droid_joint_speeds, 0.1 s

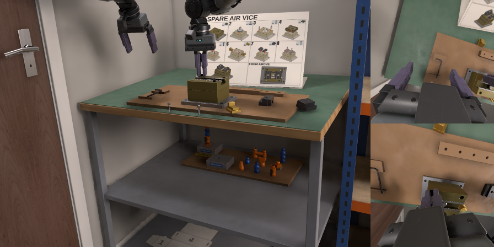R joints 7 4 -54 77 -33 -76 66, 277 42 104, 1 0 -100, 35 -94 0, 9. L joints -42 9 -2 120 1 -55 14, 257 271 182, 37 4 -93, 11 -99 0, 94. Torso joints 713. Base. Camera -798 -549 341, 80 50 -32, 51 -86 -6

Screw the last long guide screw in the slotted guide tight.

[-0.27, -0.05, 0.10, 0.13, 1.05, -0.12, 0.97, 1.00, 0.00, 0.00, 0.00, 0.00, 0.00, 0.00, 0.00, 0.00, -0.001, 0.000, 0.000, 0.00]
